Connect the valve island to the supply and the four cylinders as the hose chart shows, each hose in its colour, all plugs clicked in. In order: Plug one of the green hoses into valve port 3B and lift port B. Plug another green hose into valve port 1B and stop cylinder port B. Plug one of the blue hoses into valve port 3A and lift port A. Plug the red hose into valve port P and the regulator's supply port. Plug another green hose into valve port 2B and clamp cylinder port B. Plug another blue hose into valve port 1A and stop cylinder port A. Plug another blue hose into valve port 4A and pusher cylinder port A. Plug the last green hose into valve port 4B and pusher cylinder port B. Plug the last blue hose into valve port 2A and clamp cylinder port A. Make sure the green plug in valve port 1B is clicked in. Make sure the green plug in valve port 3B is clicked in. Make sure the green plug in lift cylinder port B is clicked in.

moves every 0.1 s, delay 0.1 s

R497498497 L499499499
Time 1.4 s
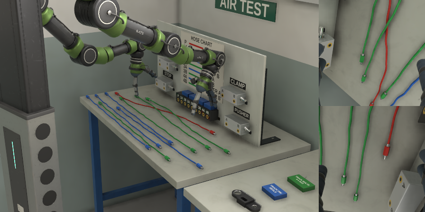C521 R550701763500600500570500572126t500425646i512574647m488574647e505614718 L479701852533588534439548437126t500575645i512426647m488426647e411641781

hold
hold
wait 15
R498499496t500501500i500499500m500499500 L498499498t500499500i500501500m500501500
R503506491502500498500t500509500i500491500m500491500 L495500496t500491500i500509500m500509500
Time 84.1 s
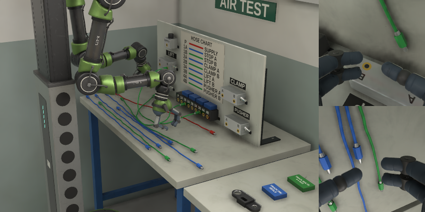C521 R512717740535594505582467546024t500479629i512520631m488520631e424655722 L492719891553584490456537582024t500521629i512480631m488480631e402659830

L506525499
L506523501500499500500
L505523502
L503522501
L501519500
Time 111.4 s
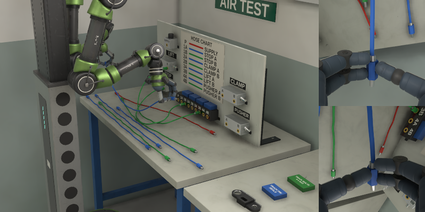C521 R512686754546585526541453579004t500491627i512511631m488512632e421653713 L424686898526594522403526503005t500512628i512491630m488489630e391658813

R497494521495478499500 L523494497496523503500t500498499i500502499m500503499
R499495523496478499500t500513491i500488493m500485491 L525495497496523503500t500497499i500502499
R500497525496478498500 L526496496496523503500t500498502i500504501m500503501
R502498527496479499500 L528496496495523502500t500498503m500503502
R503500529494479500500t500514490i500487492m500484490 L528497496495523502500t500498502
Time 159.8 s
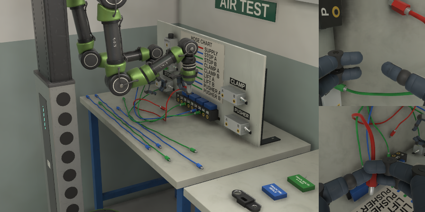C521 R526683775483581557467441574000t500492630i512499627m488512632e453659730 L497715859533592521420539455024t500521629i512480630m488480631e409658830

R506507478492521495500 L501486491500500495500
R506507480492521495500 L502485490500500495500
R506507481493521495500 L501485488499500495500
R505508482493521496500 L501484486499500495500
R505508482492521496500 L501485485499500495500
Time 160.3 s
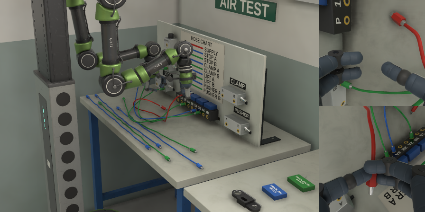C521 R530687766506587549489452587000t500492630i512499627m488512632e447659728 L498709855540589521423545455024t500521629i512480630m488480631e406659829

R506508483492521496500 L502485484499501495500
R506509483492521495500 L502487484499501496500
R507509484492521495500 L502487483499501496500
R507509484492521495500 L502488482498501496500
R507510484493521495500 L502488482
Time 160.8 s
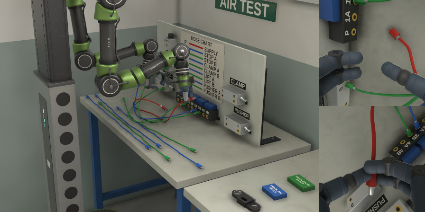C521 R534691758527591532517463591000t500492630i512499627m488512632e444659727 L499702847546587519426549455024t500521629i512480630m488480631e403659828

R507511484493521495500 L502489482498500497500
R508511484493521494500 L502490482498500497500
R509512484493521494500 L502491482498500497500
R510513483494521494500 L503491481498501498500
R511515481494521494500 L503491481498501498500
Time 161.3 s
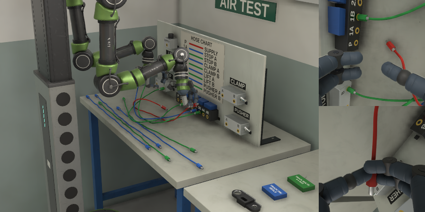C521 R538696751540590514540469586000t500492630i512499627m488512632e444659727 L501698840549585517428551454024t500521629i512480630m488480631e402659827

R513517479494520496500 L504492480498501498500
R517522474496517501500 L504492480498500498500
R520527470499514507500 L504493480498500499500
R523530467502512511500 L504493480498500499500
R523531466504511512500 L505494480498501500500
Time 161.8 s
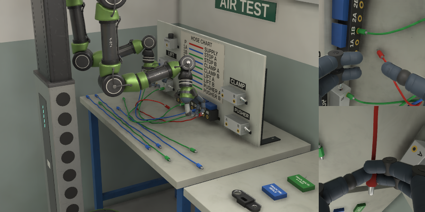C521 R545706740541591498562474574000t500492630i512499627m488512632e453659730 L503695831551585514428551453024t500521629i512480630m488480631e403659827

R523532467505511512500 L505495481498501500500
R522532469505512512500 L505496482
R522533470505512512500 L504496483
R521534470505511511500 L504497484499500500500
R519533472504509509500 L504498486
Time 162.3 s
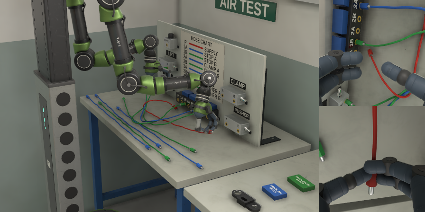C521 R555721726523597499578482560000t500492630i512499627m488512632e472657731 L505693823551585512428550452024t500521629i512480630m488480631e406659827

R516530476503506506500 L504498488499500499500
R512524482 L503498490
R508518487 L502498492
R504511492 L501499494
R502506495 L501499496
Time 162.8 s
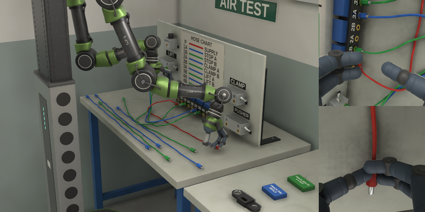C521 R562732717516599501583486554000t500492630i512499627m488512632e484653729 L507693819552585512428550452024t500521629i512480630m488480631e408659826

R500503498
hold
hold
hold
hold
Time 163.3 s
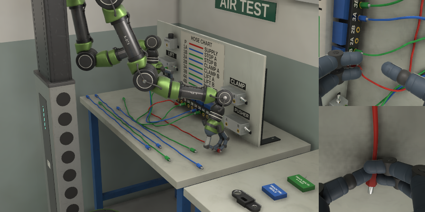C521 R562734717516599501583486554000t500492630i512499627m488512632e484653729 L508693818552585511428550452024t500521629i512480630m488480631e408658826

hold
L498500501
hold
hold
hold
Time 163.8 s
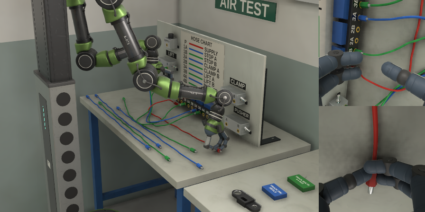C521 R562734717516599501583486555000t500492630i512499627m488512632e484653729 L508693818552585511428550452024t500521629i512480630m488480631e408659826

hold
hold
hold
hold
R499500500t500507497i500496497m500482487
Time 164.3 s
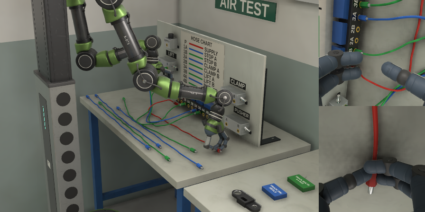C521 R562734717516599501583486555000t500492630i512499627m488512632e484653729 L508693818552585511428550452024t500521629i512480630m488480631e408659826

Rt500502499i500499499m500495497
Rt500499500i500501500m500501500
R499500500t500497500i500503500m500502500
Rt500496500i500504500m500504499
R499500500t500494500i500508501m500505499
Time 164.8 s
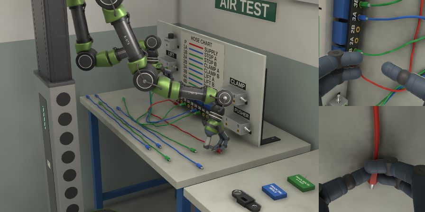C521 R562734716516599501583486555002t500489630i512501626m488515633e484653729 L508693818552585511428550452024t500521629i512480630m488480631e408659826

R499501500t500490500i500520503m500511498
R499502500i500520504m500510498
R499503500i500522504m500508498
Ri500518504m500502499
R499503500i500515505m500498500
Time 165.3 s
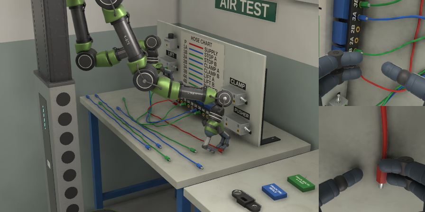C521 R562735716516599501583486555027t500479630i512520627m488527630e485653728 L508693818552585511428550452024t500521629i512480630m488480631e408658826

Ri500512505
R500503501i500510506m500496500
Ri500509507m500496500
Ri500494501m500496500
Ri500490498m500496500 L498499500
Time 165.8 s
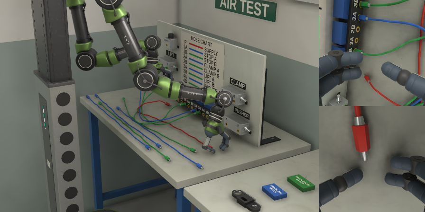C521 R562735716516599501583486554029t500480628i512531633m488522631e485653729 L508693818552585511428550452024t500521629i512480630m488480631e408658826

Rt500498501i500489497
Rt500498502
hold
Rt500498502
hold
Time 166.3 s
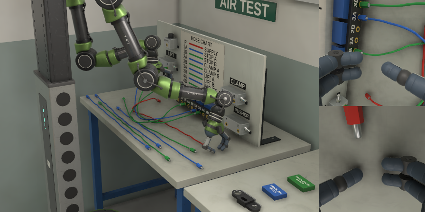C521 R562735716516599501583486554023t500480629i512520630m488520630e485653729 L508693818552585511428550452024t500521629i512480630m488480631e408659826

R498498500t500497502
R497492501
R493482506
R488471513t500500501
R479469522t500501499
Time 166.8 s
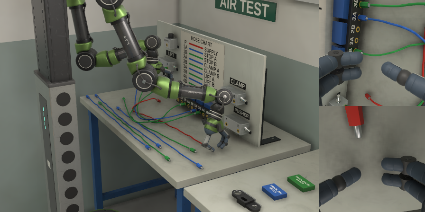C521 R561730718516599501583486555025t500477631i512520630m488520630e482654729 L508693818552585511428550452024t500521629i512480630m488480631e408659826

R475474528t500502499
R479484524
hold
hold
hold
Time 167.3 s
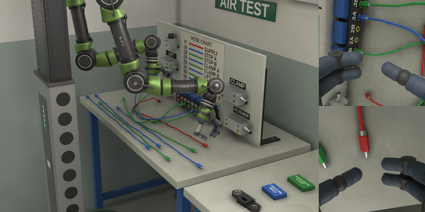C521 R554723726516599501583486554024t500479630i512520630m488520630e474656731 L508693818552585511428550452024t500521629i512480630m488480631e408659826

R499499500
hold
hold
R493503507
R485509517500499500500
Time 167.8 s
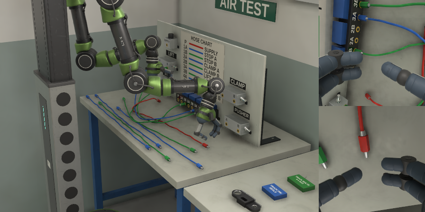C521 R553724727516599501583486554024t500479630i512520630m488520630e473656731 L508693818552585511428550452024t500521629i512480630m488480631e408659826

R482517520
R486523516
R492523508
R497520503
R498515501
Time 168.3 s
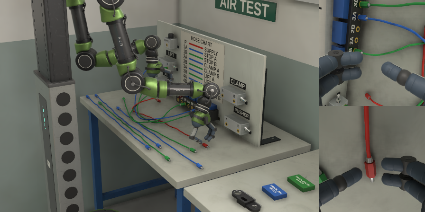C521 R549733732516599501582486555024t500479630i512520630m488520630e470657732 L508693818552585511428550452024t500521629i512480630m488480631e408659826

R499511500
R499506500
hold
hold
Rt500499501
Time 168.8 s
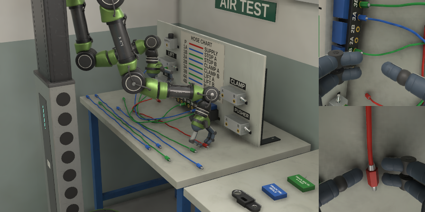C521 R549735732516599501582486555023t500480629i512520630m488520630e471657732 L507693818552585511428550452024t500521629i512480630m488480631e408658826

Rt500498501
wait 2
Rt500503501i500495500m500495500
hold
Rt500504501m500495500
Rt500504501i500495500m500495500
Rt500504501i500495500m500495500
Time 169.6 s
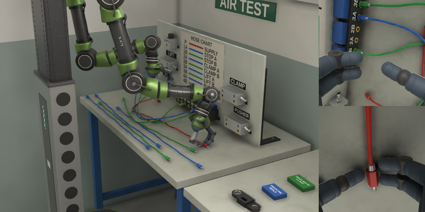C521 R549735732516599501582486555014t500484629i512516630m488515631e471657732 L508693818552585511428550452024t500521629i512480630m488480631e408659826

Rt500504501i500495500m500495500
Rt500499501i500495500m500501500
Ri500495500m500501499
Rt500503498i500498499m500496498
Rt500504498
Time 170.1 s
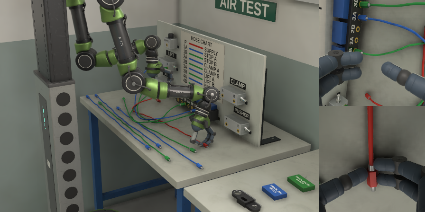C521 R549735732516599501582486555009t500486629i512510631m488513630e471657732 L508693818552585511428550452024t500521629i512480630m488480631e408659826

hold
hold
hold
hold
hold
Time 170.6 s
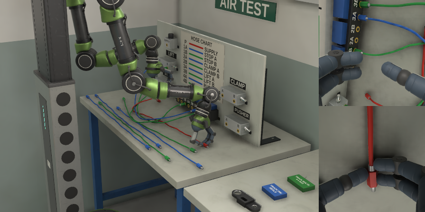C521 R549735732516599501582486555007t500487629i512511630m488512631e471657732 L508693818552585511428550452024t500521629i512480630m488480631e408659826

R499498500
R499496500
R499495500
hold
hold
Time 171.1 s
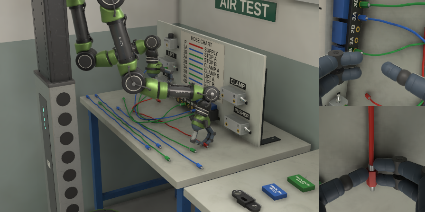C521 R549734732516599501582486555007t500487628i512511630m488512631e471657732 L508693818552585511428550452024t500521629i512480630m488480631e408659826

Rt500504498i500497498m500496498
hold
R499499499t500505498m500495498
R501496496t500505497i500496498
R504493491500500499500t500506497m500494497
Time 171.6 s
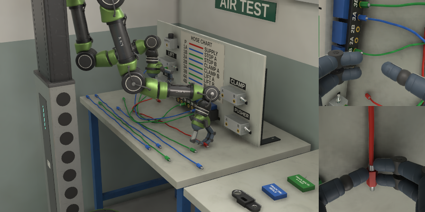C521 R549734732516599501582486555006t500488628i512510630m488512631e471657732 L508693818552585511428550452024t500521629i512480630m488480631e408659826

R510490481499500499500i500495498
R515489472498501499500t500506497
R520489464497501498500t500507496i500495497m500493496
R522490460497502498500
R523491458497502498500t500508496i500494497m500492496
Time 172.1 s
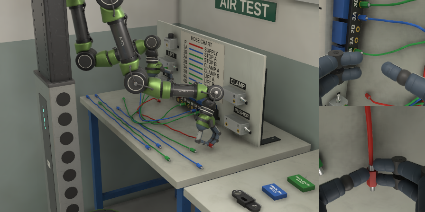C521 R556730720518598499582486555005t500489628i512510630m488512631e476656730 L508693818552585511428550452024t500521629i512480630m488480631e408659826

R523491457496502498500
R523491457496502497500t500509495i500493496m500491495
R523491458496502497500
R523491458496502497500
R522491459496502498500t500510494i500491495m500489494
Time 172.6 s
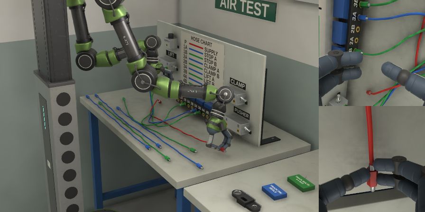C521 R567727701521598493584486553004t500490628i512510630m488512631e486652725 L508693818552585511428550452024t500521629i512480630m488480631e408659826

R521491461497502498500
R518492466497502499500
R514494475498501499500t500511493i500490494m500488493
R508496484
R503497492
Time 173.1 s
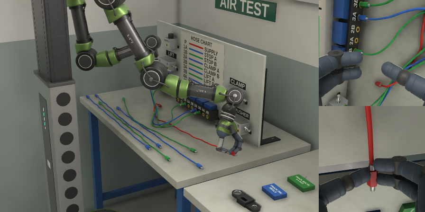C521 R575724687522597490584486552004t500490627i512510630m488512631e494648720 L508693818552585511428550452024t500521629i512480630m488480631e408659826

hold
Rt500512492i500489493m500487492
hold
hold
Rt500513491i500487492m500485491
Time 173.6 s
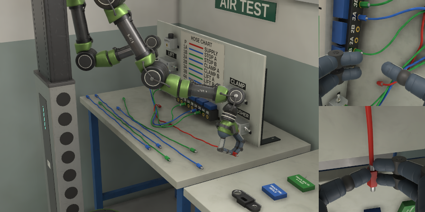C521 R575724687523597490584486552003t500490627i512510630m488512631e495648720 L508693818552585511428550452024t500521629i512480630m488480631e408659826

hold
hold
R499498501t500514490i500486492m500484490
hold
hold
hold
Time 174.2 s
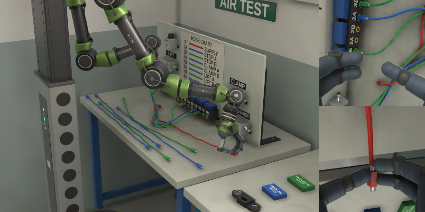C521 R575724687523597490584486552003t500490626i512510630m488512631e495648720 L508693818552585511428550452024t500521629i512480630m488480631e408659826

R502496494499501499500
R506493486498501499500
R512489476497501498500
R515486469496501497500
R518483465495501496500
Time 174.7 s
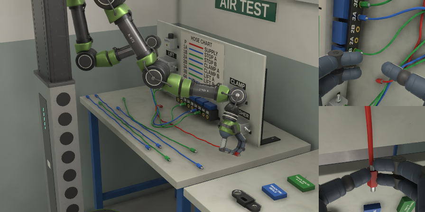C521 R578722682524596487585486551003t500490626i512510630m488512631e498645718 L508693818552585511428550452024t500521629i512480630m488480631e408659826

R517482465494502496500
R518480465493502496500
R517479466492502496500
R517478466493502496500
R516478467493502496500
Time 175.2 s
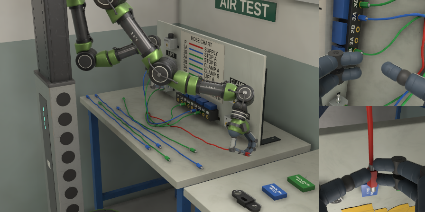C521 R586714666529593478585486550003t500490626i512510631m488512631e505640712 L508693818552585511428550452024t500521629i512480630m488480631e408659826

R515478469494502497500
R513480474495501497500
R510483480
R505489487
R502493494499500499500
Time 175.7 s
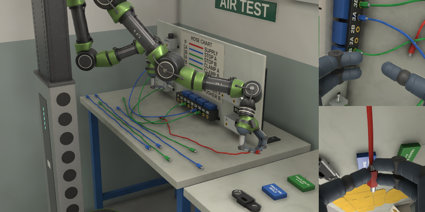C521 R593706654532590471586486550003t500490626i512510631m488512631e510635708 L508693818552585511428550452024t500521629i512480630m488480631e408659826

hold
R499498500
hold
hold
R502493494499500499500 L501501494500500501500
R505488487498501499500 L503504486500500502500
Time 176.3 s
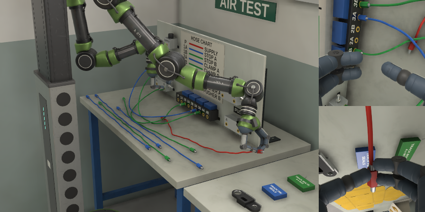C521 R593705653533590470585486550003t500491626i512510631m488512631e511634708 L508693818552585511428550452024t500521629i512480630m488480631e408659826

R510480478496501498500 L506508472500500505500
R513474472494501497500 L509512460500500508500
R514470468493501496500 L512516452499500511500
R514468468492502495500 L512520449499501513500
R514466469491502495500 L512523450500501515500
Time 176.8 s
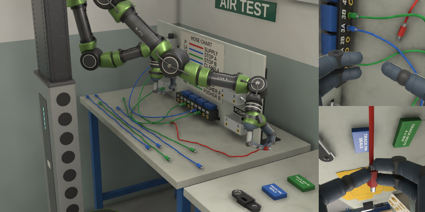C521 R599696642536586463586486550003t500491626i512510631m488512631e516628703 L512698803543590511424542452024t500521629i512480630m488480631e420656822

R513465470491502494500 L512525452500501517500
R512463471491502495500 L512527454501500519500
R511463472491502495500 L511529455501500520500
R511465475492502496500 L509527461501500516500
R509468478494501496500 L507523469500500511500
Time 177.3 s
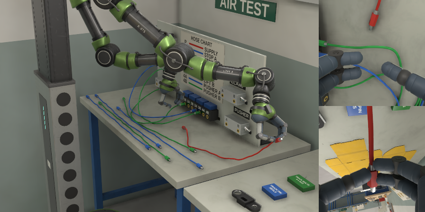C521 R605681629540577451586486549003t500491626i512510631m488512631e520622699 L517710782517598513415521452024t500521629i512480630m488480631e443646811

R506475484496501497500 L503516480500500506500
R502482490 L501510489499500503500
R499489496498500499500
R498494499 L498502499
L498500500500500500500
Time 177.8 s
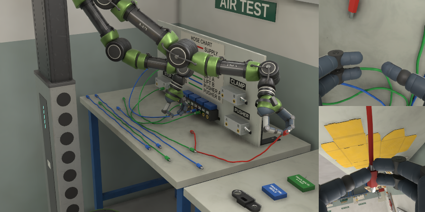C521 R608673623542574447586486549003t500491626i512510631m488512631e521619697 L519716775509599513413514452024t500521629i512480630m488480631e449642807

hold
L499499500
hold
hold
hold
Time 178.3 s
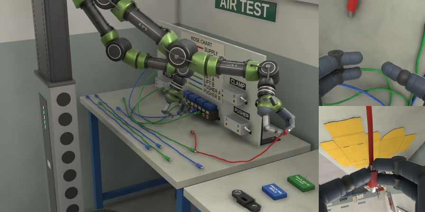C521 R608673623542573447586486549003t500491626i512510631m488512631e521619697 L519716775509599513413514452024t500521629i512480630m488480631e449641807

R497497501
R496497501
hold
hold
hold
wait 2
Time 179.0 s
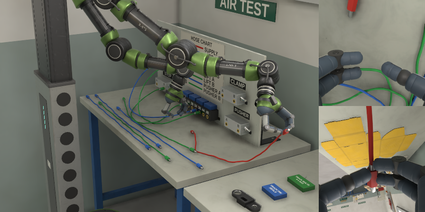C521 R608673623542573447586486549003t500491626i512510631m488512631e521619697 L519716775509599513413514452024t500521629i512480630m488480631e449641807

hold
R497498502
R496498503 B501498500
R495498504 B501496500
R494499505 B501494500
R493500506 B502493500
R491499508 B503491500
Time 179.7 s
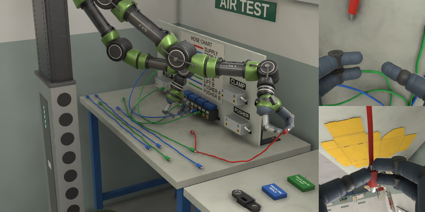C521 R608672623543573447586486549003t500491626i512510631m488512631e521622697 L520716774509599513413514452024t500521629i512480630m488480631e451641805

R490499510 B503490500
R489498511 B503489500
R487498512 B503488500
R486498512 B504486500
R486499513 B504486500
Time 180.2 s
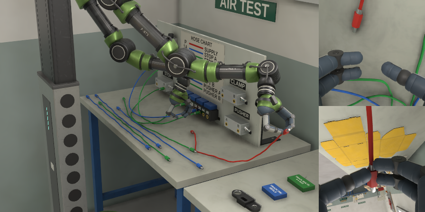C521 R608672623543573447586486549003t500491626i512510631m488512631e520629696 L525716769509599513413514452024t500521629i512480630m488480631e456641801

R486500514 B504485500
R485499515 B504484500
R484498515 B505484500
R484499514 B505484500
R484498515 B504484500
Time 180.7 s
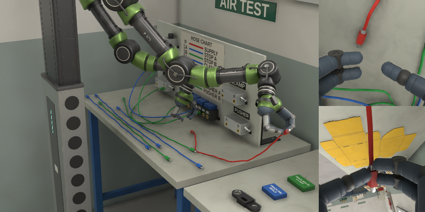C521 R609672622543573447586486549003t500491626i512510631m488512631e520636694 L531716763509599513413514452024t500521629i512480630m488480631e462641794

R484498515 B504485500
R484499515 B504485500
R485498514 B504485500
R486499513 B504486500
R487499512 B504487500
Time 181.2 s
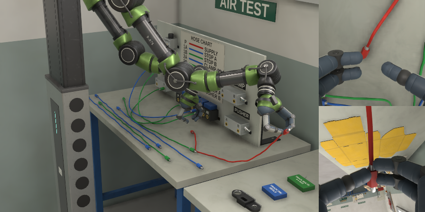C521 R608672622543573447586486549003t500491626i512510631m488512631e520642692 L537716757509599513413514452024t500521629i512480630m488480631e467641788

R488499512 B504488500
R489499511 B503490500
R489498509 B502491500
R490498508 B502492500
R492498506 B502494500
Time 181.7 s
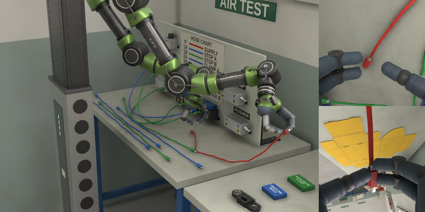C521 R608672622543573447586486549003t500491626i512510631m488512631e519645690 L541716752509599513413514452024t500521629i512480630m488480631e471641784

R495499505 B501496500
R496499504 B501497500
hold
hold
hold
